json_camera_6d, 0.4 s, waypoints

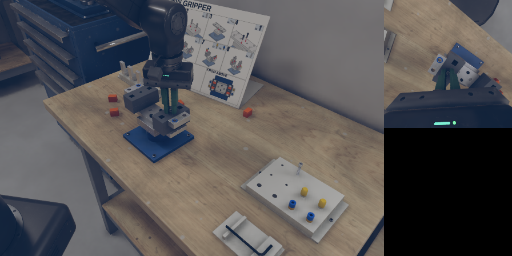R -54 -50 771, 1 78 63, -99 -9 12, 8. Base. Camera 1386, -1 -78 -63
{"arm": {"position": [-0.054, -0.050, 0.771], "rotation": [-0.148, 0.621, -0.770, -0.989, -0.088, 0.120], "gripper": 0.008}, "base": [0.000, 0.000, 0.000]}

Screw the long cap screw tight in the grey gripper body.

{"arm": {"position": [-0.054, -0.050, 0.771], "rotation": [-0.434, 0.566, -0.701, -0.901, -0.269, 0.340], "gripper": 0.022}, "base": [0.000, 0.000, 0.000]}
